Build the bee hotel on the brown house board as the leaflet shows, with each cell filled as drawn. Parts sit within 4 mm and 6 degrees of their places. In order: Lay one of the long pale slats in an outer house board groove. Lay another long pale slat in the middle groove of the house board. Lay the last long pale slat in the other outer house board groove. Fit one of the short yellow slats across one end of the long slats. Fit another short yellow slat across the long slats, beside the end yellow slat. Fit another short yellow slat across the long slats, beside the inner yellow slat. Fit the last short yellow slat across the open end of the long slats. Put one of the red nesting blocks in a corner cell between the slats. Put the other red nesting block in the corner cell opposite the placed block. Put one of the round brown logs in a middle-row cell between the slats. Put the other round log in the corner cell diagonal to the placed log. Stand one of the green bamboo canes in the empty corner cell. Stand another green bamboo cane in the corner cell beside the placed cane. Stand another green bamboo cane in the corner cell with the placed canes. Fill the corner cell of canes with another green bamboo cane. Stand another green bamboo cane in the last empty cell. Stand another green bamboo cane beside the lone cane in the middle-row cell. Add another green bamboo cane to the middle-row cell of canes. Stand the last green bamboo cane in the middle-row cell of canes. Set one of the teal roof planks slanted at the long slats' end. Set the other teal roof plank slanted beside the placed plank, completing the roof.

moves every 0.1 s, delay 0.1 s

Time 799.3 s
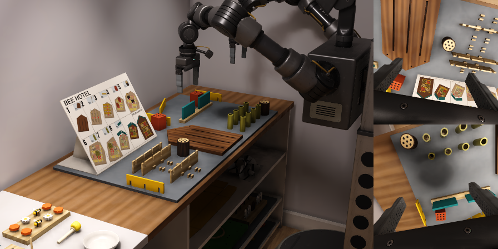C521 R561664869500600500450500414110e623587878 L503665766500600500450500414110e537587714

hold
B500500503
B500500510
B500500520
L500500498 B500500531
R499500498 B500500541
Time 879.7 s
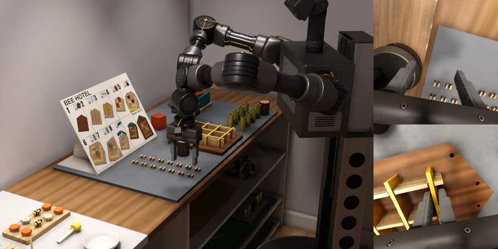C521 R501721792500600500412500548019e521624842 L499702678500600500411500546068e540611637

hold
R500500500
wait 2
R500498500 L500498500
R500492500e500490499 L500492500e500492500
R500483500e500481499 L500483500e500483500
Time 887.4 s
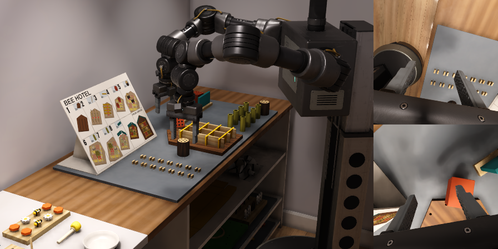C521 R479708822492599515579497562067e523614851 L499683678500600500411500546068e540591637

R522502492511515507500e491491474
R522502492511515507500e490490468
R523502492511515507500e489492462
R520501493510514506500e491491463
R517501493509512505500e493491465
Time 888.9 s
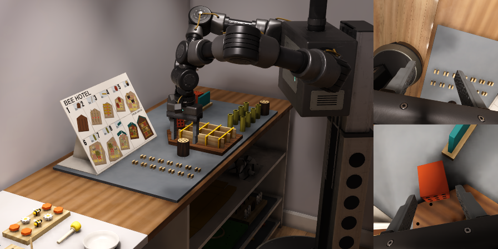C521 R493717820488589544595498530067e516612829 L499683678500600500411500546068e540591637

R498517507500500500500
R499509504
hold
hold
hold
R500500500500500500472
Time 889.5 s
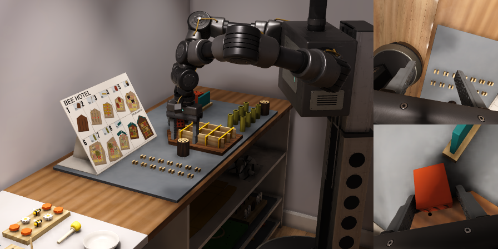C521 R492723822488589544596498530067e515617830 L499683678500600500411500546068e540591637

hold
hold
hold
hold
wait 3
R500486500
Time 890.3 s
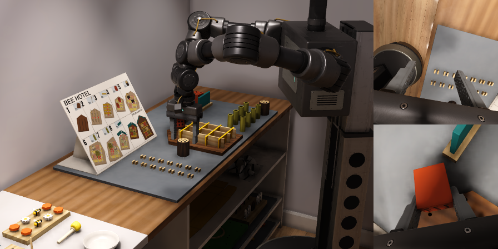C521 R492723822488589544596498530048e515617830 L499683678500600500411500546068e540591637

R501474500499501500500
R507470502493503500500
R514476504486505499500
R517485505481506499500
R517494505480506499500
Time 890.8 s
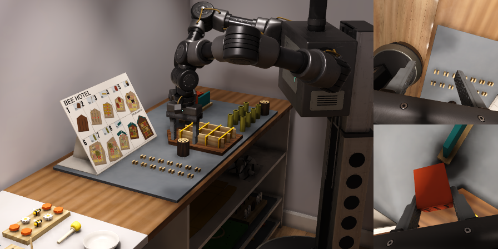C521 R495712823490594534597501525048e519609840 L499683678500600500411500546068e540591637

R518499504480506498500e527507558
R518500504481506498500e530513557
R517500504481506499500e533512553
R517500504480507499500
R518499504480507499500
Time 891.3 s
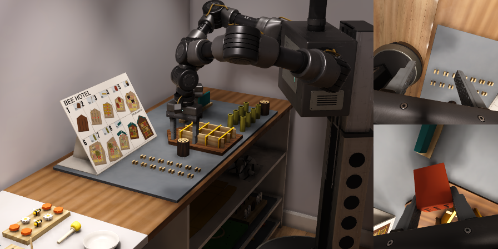C521 R504711825494600501599506514048e533611867 L499683678500600500411500546068e540591637

R518499504480506499500
R517499504480506499500
R517499505480506499500
R517498504481506499500
R517497504481506499500
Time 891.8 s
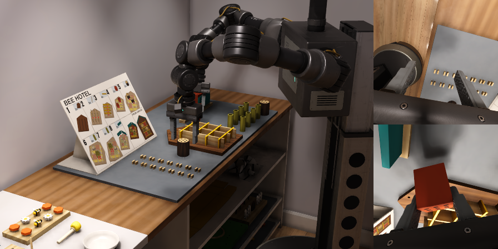C521 R512711827494595469600507501048e553618888 L499683678500600500411500546068e540591637

R516497505480507499500
R516498505480507499500
R516500505480507499500
R516503505481506499500
R513511504485505499500
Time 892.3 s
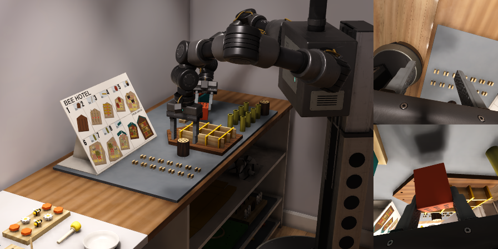C521 R520710829490579440599503487048e574626900 L499683678500600500411500546068e540592637

R509516503489503500500
R505513502494502500500
hold
hold
hold
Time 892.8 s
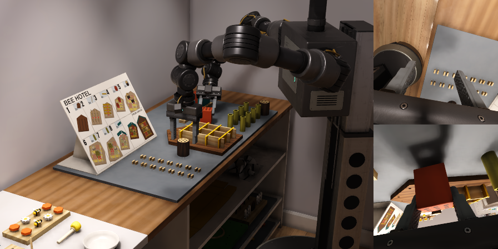C521 R524715831487570430599501483048e581630902 L499683678500600500411500546068e540591637

hold
R500500499
R499500498
hold
hold
hold
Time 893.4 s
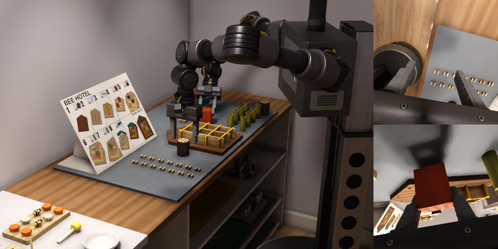C521 R524715830487571430599501483048e580630902 L499683678500600500411500546068e540591637

R501506501500500499500
R500512501
R500514501
R500510501501501500500
R501505500
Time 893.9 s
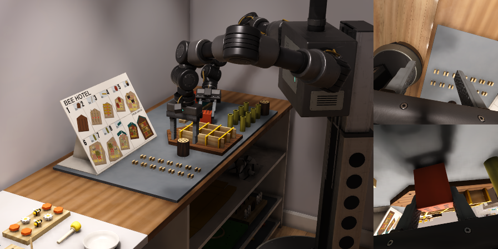C521 R523719830488571430599500483048e578631901 L499683678500600500411500546068e540591637

hold
hold
R500501500
hold
R500501500500500500521
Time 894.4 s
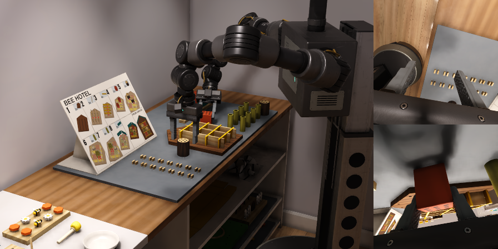C521 R524720830488571431598500482048e578631901 L499683678500600500411500546068e540591637

hold
hold
hold
hold
hold
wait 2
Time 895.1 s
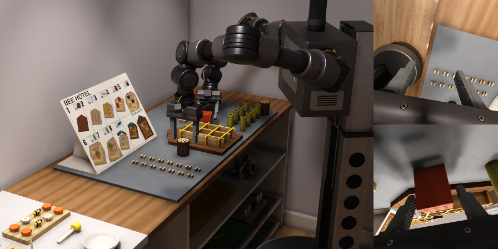C521 R524720830488571431598500482069e578631901 L499683678500600500411500546068e540592637

hold
hold
hold
R500500501
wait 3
R500487499
R500472499
R500458500501500500500
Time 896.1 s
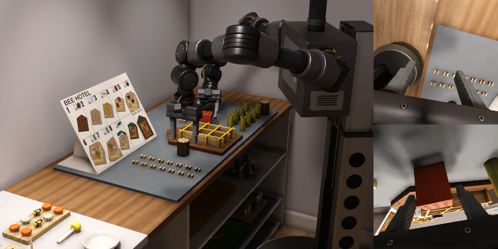C521 R524717830488571431598500482069e579631901 L499683678500600500411500546068e540592637

R501455500503499499500
R501469500509499498500
R500487500515500497500
R500500500519500497500
R500503500520500497500
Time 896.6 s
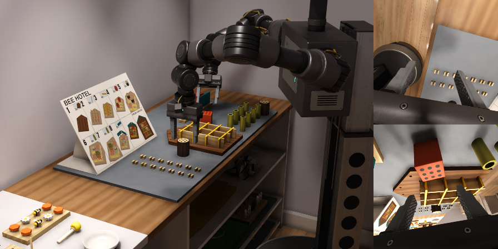C521 R524703831489581442598500482069e582626903 L499683678500600500411500546068e540592637

R500504501520500497500
R500505501519500496500
R501505501519499496500
R501505501520499496500e458486478
R501504501520500497500e458484476
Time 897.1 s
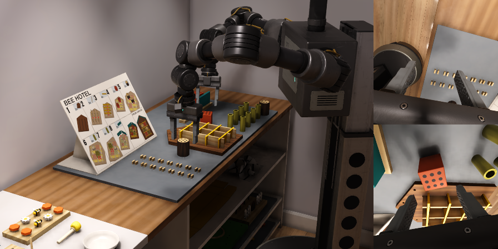C521 R524706831496597475599500483069e563621894 L499683678500600500411500546068e540592637

R500503501519500497500
R501502501516500498500
R500502502513500498500
R500501501508500499500
hold
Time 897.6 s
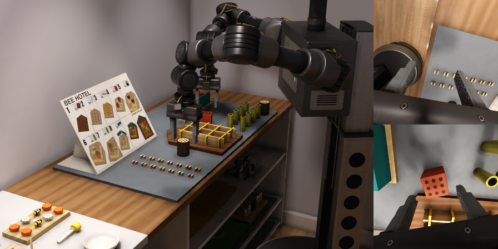C521 R524707832499600499598501483069e549616885 L499683678500600500411500546068e540591637

hold
hold
hold
R500511500
R500523501
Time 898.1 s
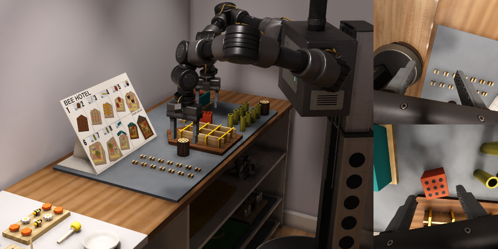C521 R524707832499600500599501483069e547616883 L499683678500600500411500546068e540591637

R500529501
R500526501
R500517501
hold
hold
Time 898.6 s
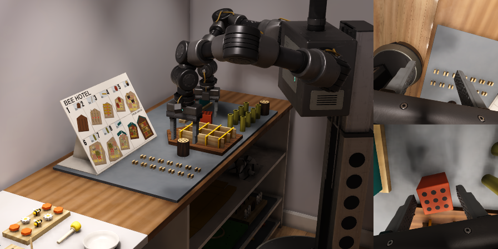C521 R524718832500600500599500483069e545623882 L499683678500600500411500546068e540591637

hold
hold
R500500500500500500470
hold
hold
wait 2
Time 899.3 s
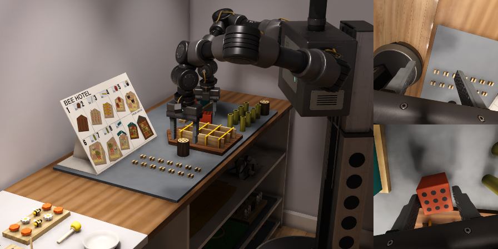C521 R524718832499600500599501483049e545623882 L499683678500600500411500546068e540591637

hold
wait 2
R500488500
R501476498500501500500
R502464488500502500500e496476494
R504460476500504500500e488467485
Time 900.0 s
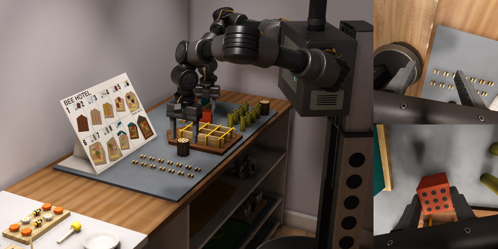C521 R524714832499600500598501482048e546620883 L499683678500600500411500546068e540591637

R505467462500506500500e477466472
R507478451500507499500e468474460
R509487446500508499500e464483451
R509490444500509499500e465486448
R509490444500509500500e468489445
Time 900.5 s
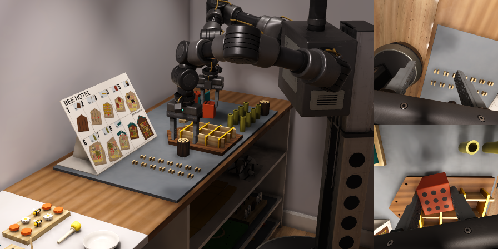C521 R527700813499600501596501473048e534607868 L499683678500600500411500546068e540591637

R509490445499508500500e474487444
R510490444499508500500e477487443
R509491446499509500500
R508498450500508500500
R507508459500507500500
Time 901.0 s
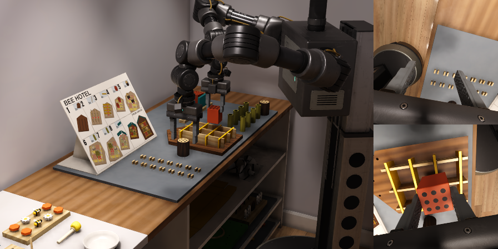C521 R531696786500600500591501459048e521601839 L499683678500600500411500546068e540591637

R504518475
R502523490
R500517499
R500507501
hold
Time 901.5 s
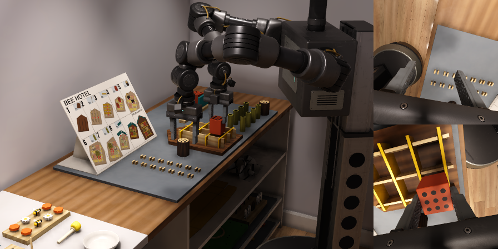C521 R533703774500600501588500453048e516608826 L499683678500600500411500546068e540591637

hold
hold
R499501500
R498504501500501500500
R499507501
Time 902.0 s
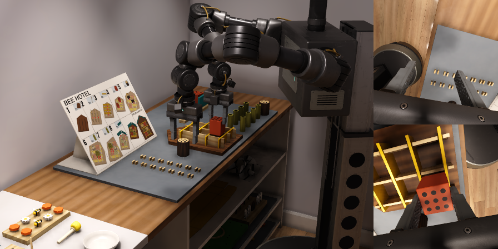C521 R533703774500600500588501453048e516608826 L499683678500600500411500546068e540591637

R500509500
R501514500
R501519500
R500520500
R500516500e498512499
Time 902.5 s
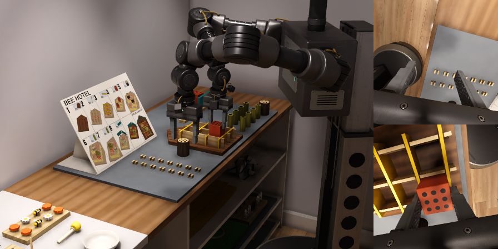C521 R533709775500600501588501452048e515613825 L499683678500600500411500546068e540591637

R500510500e499506499
R501506500e499503500
hold
hold
hold
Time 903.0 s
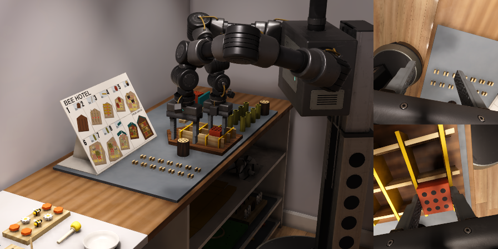C521 R533715774500600500588501452048e514617825 L499683678500600500411500546068e540591637

R500500500
hold
R500500500500500500520
hold
hold
hold
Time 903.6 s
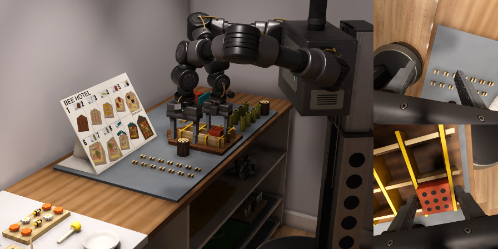C521 R533715775500600500588500452068e514617824 L499683678500600500411500546068e540591637

hold
hold
R500487500500500500492
R500474503
R498464514
R497465528500501500500
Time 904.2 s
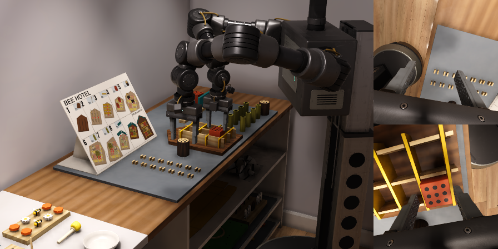C521 R533708775500600500588501452060e515613825 L499683678500600500411500546068e540591637

R494477543500502500500
R492492553500502499500e520493559
R492502559500502499500e525501563
R492503559500502500500e529504563
R492503558500503500500e533506560
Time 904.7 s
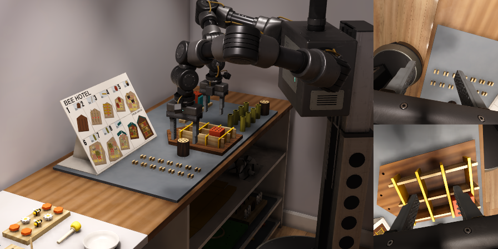C521 R529701799500600500586500450060e524606850 L499683678500600500411500546068e540591637

R492503559501503500500e536506558
R492504558e538507553
R492504558501502500500e539508546
R492503558500503500500e542508543
R492503559500503500500
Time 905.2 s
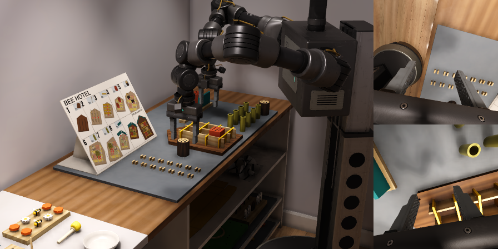C521 R525703827500600500584500446060e542609877 L499683678500600500411500546068e540591637

R492503559501502501500
R492503558501502501500
R491503558501503500500
R491503558
R492503558501502500500
